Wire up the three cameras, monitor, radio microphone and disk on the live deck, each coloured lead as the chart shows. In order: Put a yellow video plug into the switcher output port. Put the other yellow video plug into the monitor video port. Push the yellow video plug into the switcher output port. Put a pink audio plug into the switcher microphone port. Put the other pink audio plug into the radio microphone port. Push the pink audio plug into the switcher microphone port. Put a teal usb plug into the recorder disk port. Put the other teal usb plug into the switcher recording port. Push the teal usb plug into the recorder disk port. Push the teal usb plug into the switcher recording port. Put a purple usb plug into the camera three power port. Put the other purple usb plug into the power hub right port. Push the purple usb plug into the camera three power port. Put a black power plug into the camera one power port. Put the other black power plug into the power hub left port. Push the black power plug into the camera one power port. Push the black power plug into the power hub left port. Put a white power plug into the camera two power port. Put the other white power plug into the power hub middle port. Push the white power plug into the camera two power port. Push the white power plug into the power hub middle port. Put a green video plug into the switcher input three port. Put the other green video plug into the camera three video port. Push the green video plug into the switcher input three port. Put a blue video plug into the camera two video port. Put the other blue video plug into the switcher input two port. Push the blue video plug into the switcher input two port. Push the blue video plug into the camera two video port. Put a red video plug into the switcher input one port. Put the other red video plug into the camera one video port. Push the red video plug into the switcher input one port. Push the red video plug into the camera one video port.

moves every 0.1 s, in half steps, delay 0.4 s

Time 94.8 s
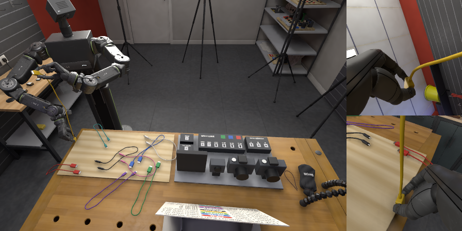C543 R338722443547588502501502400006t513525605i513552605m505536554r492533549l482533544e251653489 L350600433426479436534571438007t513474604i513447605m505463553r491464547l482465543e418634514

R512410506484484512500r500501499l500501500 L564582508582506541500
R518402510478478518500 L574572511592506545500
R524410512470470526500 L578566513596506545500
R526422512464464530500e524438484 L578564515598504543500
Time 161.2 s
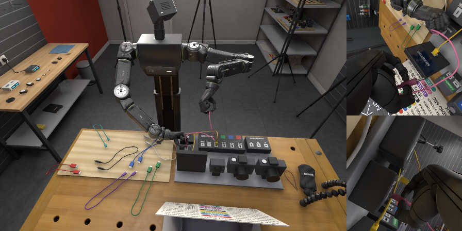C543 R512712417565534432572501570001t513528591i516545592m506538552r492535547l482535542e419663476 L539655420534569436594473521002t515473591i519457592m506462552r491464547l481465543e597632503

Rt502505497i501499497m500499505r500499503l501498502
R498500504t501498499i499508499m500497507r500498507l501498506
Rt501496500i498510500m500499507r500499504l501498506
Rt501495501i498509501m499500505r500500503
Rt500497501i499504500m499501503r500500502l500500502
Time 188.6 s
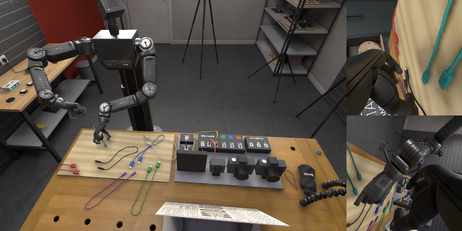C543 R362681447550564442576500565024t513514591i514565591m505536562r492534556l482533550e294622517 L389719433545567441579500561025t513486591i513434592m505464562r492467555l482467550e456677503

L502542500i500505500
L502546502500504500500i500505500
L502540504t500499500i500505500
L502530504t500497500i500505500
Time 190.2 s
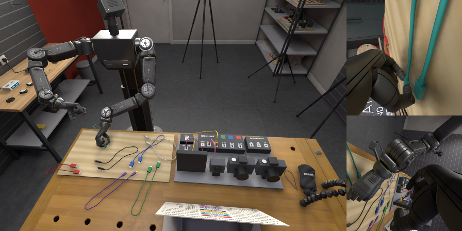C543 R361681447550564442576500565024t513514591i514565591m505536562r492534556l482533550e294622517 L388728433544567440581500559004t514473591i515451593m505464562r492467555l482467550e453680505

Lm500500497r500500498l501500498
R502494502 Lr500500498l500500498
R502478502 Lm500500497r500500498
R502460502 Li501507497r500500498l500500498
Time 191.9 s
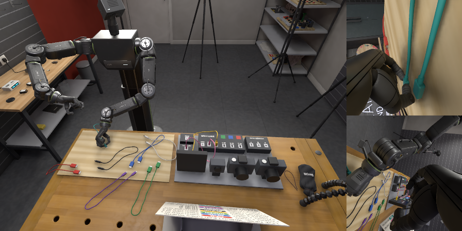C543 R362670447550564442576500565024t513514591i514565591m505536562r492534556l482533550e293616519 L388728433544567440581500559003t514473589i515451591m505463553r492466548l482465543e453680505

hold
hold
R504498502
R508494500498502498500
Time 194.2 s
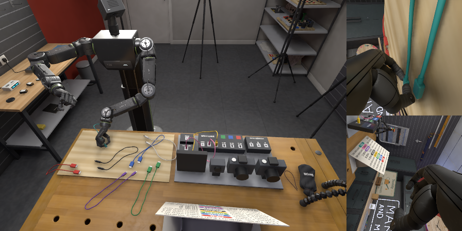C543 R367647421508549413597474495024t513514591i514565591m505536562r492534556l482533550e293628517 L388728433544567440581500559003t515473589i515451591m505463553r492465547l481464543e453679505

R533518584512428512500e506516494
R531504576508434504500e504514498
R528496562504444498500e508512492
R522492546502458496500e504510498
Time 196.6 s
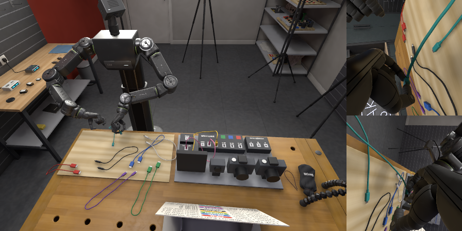C543 R386703445545568442579500561024t513514591i514565591m505536562r492534556l482533550e305653513 L418704438533569436587503549003t515473590i515452592m505463553r491464547l481464543e489669507

hold
Lt501492496i502508495
Lt501495498i501505497
R500498502
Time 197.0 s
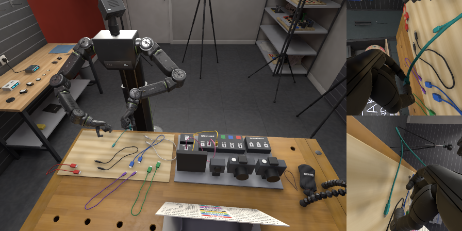C543 R390719446545567441580500560024t513514591i514565591m505536562r492534556l482533550e312664513 L432697439535570438586502551003t515473590i515452592m505463553r491464547l481464543e502661513

hold
hold
R498496502
R496496502
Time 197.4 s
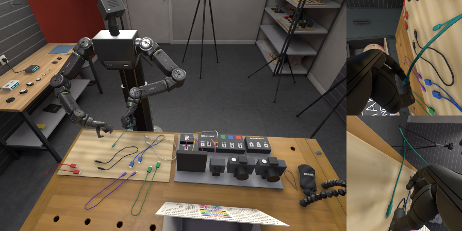C543 R390719446545567441580500560024t513514591i514565591m505536562r492534556l482533550e312664513 L432697439536570438586501552003t515473590i515452592m505463553r491464547l481464543e502660513

hold
R498498502
hold
hold
R500500502
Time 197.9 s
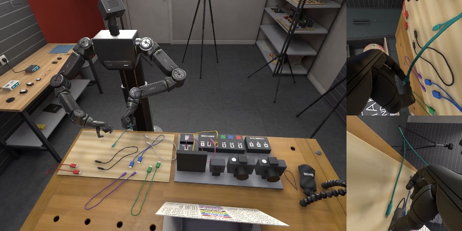C543 R390719446545567441580500560024t513514591i514565591m505536562r492534556l482533550e311664513 L432697439536570438586501552004t515473590i515452592m505463553r491464547l481464543e502660513

R502504504502502502500
R504510508504504506500e508508500
R508520510508506512500e514512500
R512528512512510518500e520520502
R516536512514516524500e526524500
R518538508514524528500e532528500
R518538504510532528500e534532502
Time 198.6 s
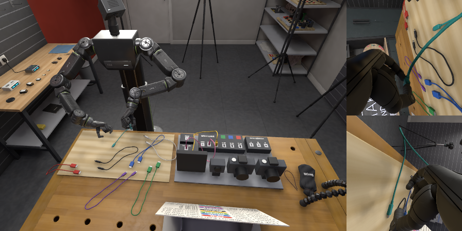C543 R390719446543568441581500559024t513514591i514565591m505536562r492534556l482533550e312664513 L432697439536570438586501552004t515473590i515452592m505463553r491464547l481464543e502660513

R518532494506542528500e538534504
R520524486500550524500e540536506
R520514476496558518500e542538508
R522506468490562512500e544540510
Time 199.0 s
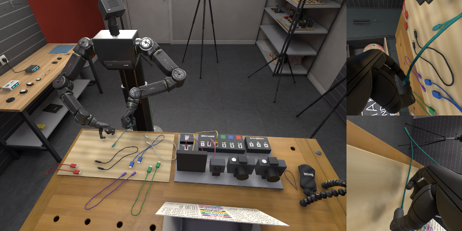C543 R392725448531576443584506554024t513514591i514565591m505536562r492534556l482533550e315667513 L432697439536570438586501552004t515473590i515452592m505463553r491464547l481464543e502660513

R522498460484566504500i499504503e546540512
R524488454478566496500i499506504e544538512
R524474456474564488500i499507505e542534514
R522464462472558482500i499506503e538532514
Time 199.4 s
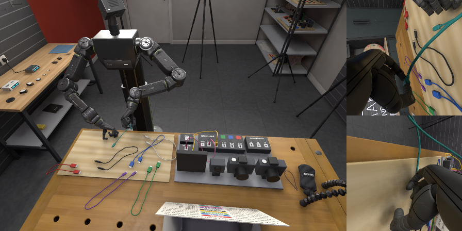C543 R394729446503580440594517528022t513514591i514561588m505536562r492534556l482533550e322674515 L432696439536569438586501552004t515473590i515452592m505463553r491464547l481464543e502660513

R520454470472550480500i499502501e532526514
R516454478476540480500i500498499e528522512
R512462484480530482500e522516508
R508474488486520486500e516510506
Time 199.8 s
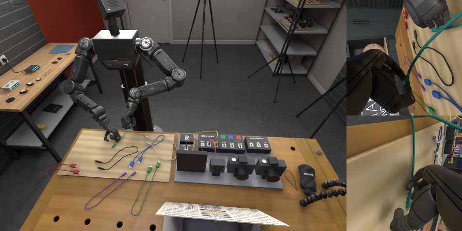C543 R397727439485575436598517497024t513514591i513566592m505536562r492534556l482533550e327678516 L432697438536570438586501552004t515473590i515452592m505463553r491464547l481464543e502660513

R504486492490512492500i500499499e510506504
R500492498
hold
hold
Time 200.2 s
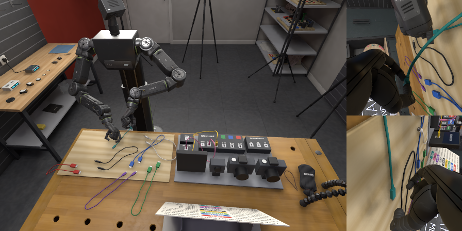C543 R400720434476568431595503470025t513514591i513566592m505536562r492534556l482533550e332682518 L432697439536570438586501552004t515473590i515452592m505463553r491464547l481464543e502660513

hold
hold
hold
hold
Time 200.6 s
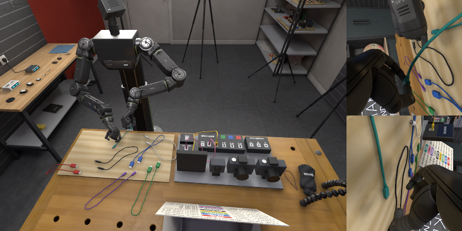C543 R400719433475567430594500466024t513514591i513565591m505536562r492534556l482533550e332683519 L432697439536570438586501552004t515473590i515452592m505463553r491464547l481464543e502660513

hold
hold
R504500492500514500500
R510500484500526500500
R512500484500528500500
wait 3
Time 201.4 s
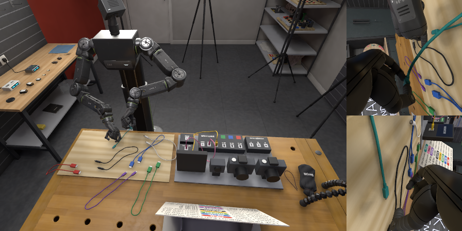C543 R400719433473567431593500464024t513514591i513565591m505536562r492534556l482533550e335683519 L432697439536570438586501552004t515473590i515452592m505463553r491464547l481464543e502660513

hold
R498512502t500502500i500497500
R498524502t501504500i501495500
R498538502500502498500
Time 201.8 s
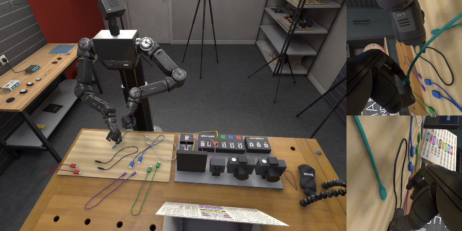C543 R402719431466567434589500454024t513514591i513565591m505536562r492534556l482533550e340684519 L432697439536570438586501552004t515473590i515452592m505463553r491464547l481464543e502660513

R498544502i501495500
R498542504t500502500i500495500
R498536504i500495500
R498524504t500503500i500495500
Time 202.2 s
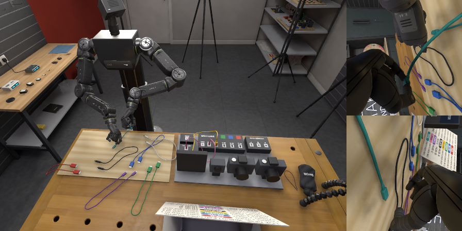C543 R402721431466567434589500454020t514516591i514562591m505536562r492534556l482533550e341685519 L432697439536570438586501552004t515473590i515452592m505463553r491464547l481464543e502660513

Rt500504500i500495500
Ri501495500
R498502502t501504500i501495500
Rt501504500i501495500
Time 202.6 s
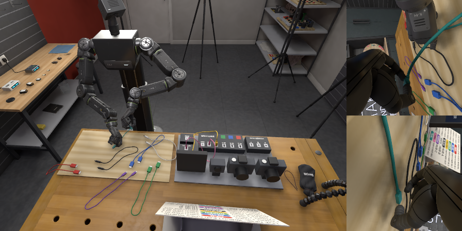C543 R402728431466567435588500453014t514519591i514556591m505536562r492534556l482533550e343687521 L432697439536570438586501552004t515473590i515452592m505463553r491464547l481464543e502660513

Rt501504500i501495500
Rt501504500i501495500
Ri500494500
Rt500503500
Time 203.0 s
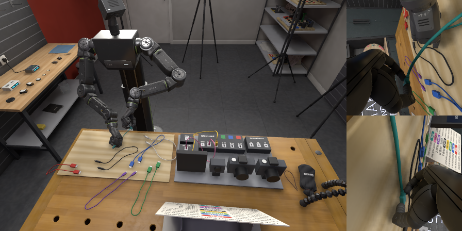C543 R402728431466567434589499453008t514523591i515552592m505536562r492534556l482533550e343687521 L432697439536570438586501552004t515473590i515452592m505463553r491464547l481464543e502660513

Rt500500499i500498498
Rt501502498i501496497m500500499r500500498l500500499
Rt501505497i502493496m500500497l501500498 Lt499495498i501506497
Rr500500497
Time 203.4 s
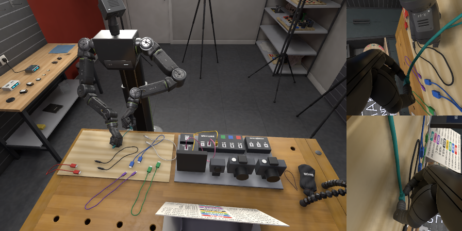C543 R402728431466567434589499453004t514527591i515549592m505536562r492534556l482533550e343687521 L432697439536570438586501552004t515473590i515452592m505463553r491464547l481464543e502660513

Rt501506498i501493497m500500497l501500498
Rm500500497r500500498l501500498
R496488504t501509496i501490495r500500498l500500498 L496492504502500508500
R496462502t501511495i502488494m500500497r500500498l500500498 L492480506508498526500
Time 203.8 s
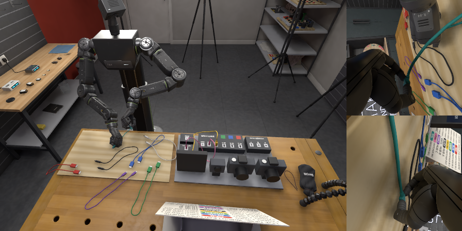C543 R402728431466567434589499453003t515527590i515549591m505536561r492534554l482533549e343687521 L432697439536570438586501552004t515473590i515452592m505463553r491464547l481464543e502660513

R492424502500502494500r500500498l500500498 L482462510518494548500
R486388504502504482500t501508497i502492496m500500497r500500498 L470444514529488566500
R472364508508508462500t501504498i499495497r500500498l500501498 L456432520541482578500
R458352510514510440500t501506497i498494496m500501498r500501498 L444424524551478582500
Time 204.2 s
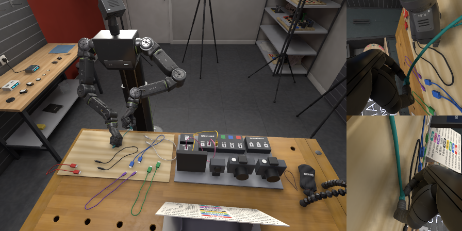C543 R402728431466567435588500453002t515527590i515548592m505536557r492534552l483533546e342686521 L432696439535571438586503552003t514473590i515452592m505463553r491464547l481464543e502660513

R444346512519514422500t501507497i499493496 L434422525559474580500t501494497i501507496e486486478
R436344512519516412500t501509496i501492495m500501499l500501499 L428424525565472579500t502493497i502508496
R434346513519518408500t501510496i502491495r500501499e430488515 L424428525569470575500t502491496i502509495
R434350513519518408500t501511495i502490494 L424434525569468573500t502490495i502510494
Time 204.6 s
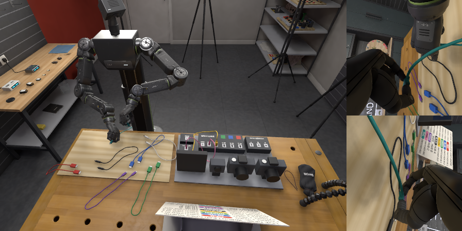C543 R400714431470571436587493452002t515527590i518547592m505536554r492533549l482533544e337685520 L428690441515585450579520557003t514473590i515452592m505463553r491464547l481464543e504659514

R440362512519516414500t502511495i502489493l500501500 L430442521563468568500t501489494i501511493
R448382512517514426500r499501499 L440456518552472560500t502488494
R462414510512510444500 L456472512536478544500
R478448506 L474486508520486526500i499511493
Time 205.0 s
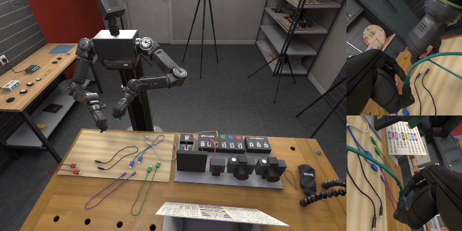C543 R391688433504584447570460441003t515527590i516548592m505538552r492535548l482535543e323682522 L414678446475596484555527579003t514473590i516453592m505463553r491464547l481464543e500658509

R490476504 Lt501490496i498510494
Rt501508497i502492496 L496496504t501494498i498506496
Rt500505498i501495497 L500498504500500502500t501495498i498505497
Lt502495498
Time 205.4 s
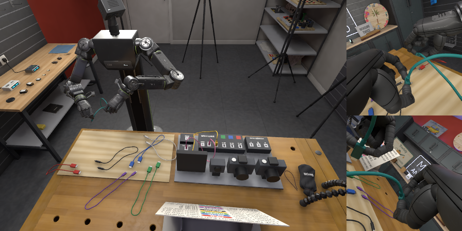C543 R385671435532582453546443432003t515527590i515547592m505538552r491536547l482535543e319682524 L404671449448585504535517592003t514473590i519453592m505463553r491464547l481464543e496661508

hold
hold
hold
hold
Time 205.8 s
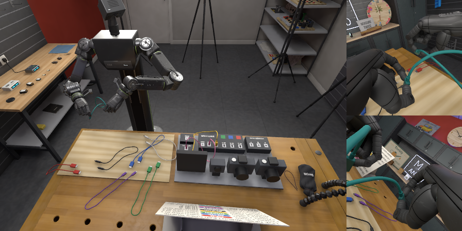C543 R384669435535581453544442432003t515527590i516548592m505538552r491536547l482535543e318682524 L403670449445583505533516593003t514473590i516452592m505463553r491464547l481464543e496662508

hold
hold
B501503502
B503512506
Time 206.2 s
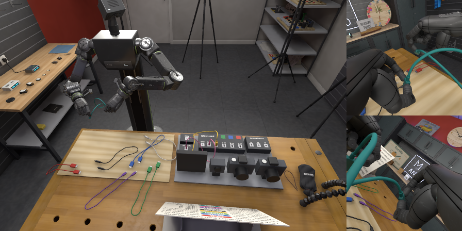C543 R384669435535581453544442432003t515527590i515548592m505538552r491536547l482535543e318682524 L403670449444583505533517593003t515473590i515452592m505463553r491464547l481464543e496662508

B506523511
R510498500500500500500 B508534516
B510543521
B512552525
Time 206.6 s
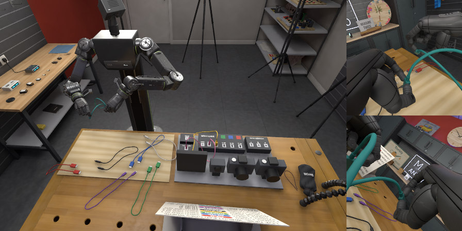C543 R384669435535581453544442432003t515527590i515548592m505538552r491536547l482535543e319682523 L404670449445583505533517593003t515473590i515452592m505463553r491464547l481464543e496662508

B513559528
B514563531
B515566532
B515566533
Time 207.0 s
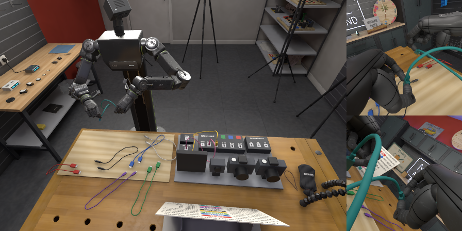C543 R407669429538581455547441434003t515527590i515548592m505538552r491536547l482535543e341682513 L425670444444583502528516595003t515473590i515452592m505463553r491464547l481464543e519662509

L500498502 B514565532
B514561530
B513556527
B511548523
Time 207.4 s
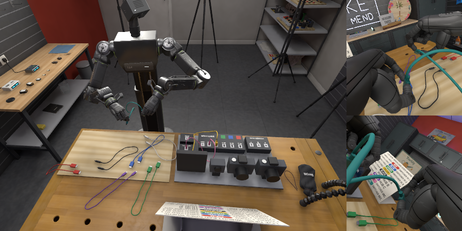C543 R441669423541581458552441438003t515527590i515548592m505538552r491536547l482535543e364682503 L458670440444583498521517596003t515473590i515452592m505463553r491464547l481464543e542662510

B509540519
B507530514
B505519509
hold
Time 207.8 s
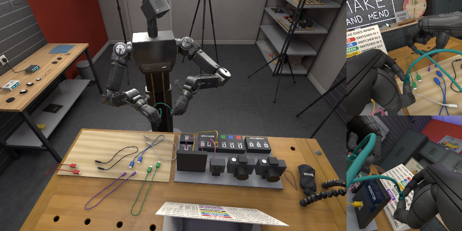C543 R484669420545581462558442443003t515527590i515548592m505538552r491536547l482535543e402682491 L500670438445583492511517598003t515473590i515452592m505463553r491464547l481464543e579662516

hold
hold
hold
Lt499495498
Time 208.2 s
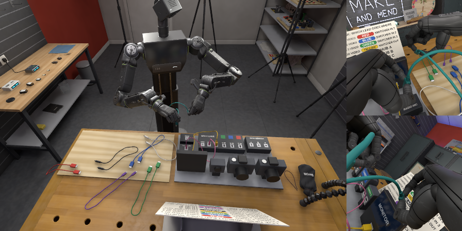C543 R501669419546581464560442445003t515527590i515548592m505538552r491536547l482535543e413682489 L516670438445583490508517598003t515473590i515452592m505463553r491464547l481464543e589662518

hold
hold
hold
hold
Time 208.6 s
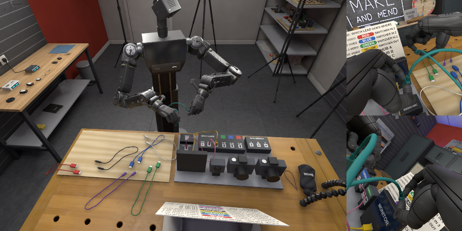C543 R499669419546581464559441445003t515527590i515548592m505538552r491536547l482535543e413682489 L514670438445583490508517598004t516473590i515452592m505463553r491464547l481464543e589662519

hold
hold
hold
R488496490516500494500 L498510500500502502500
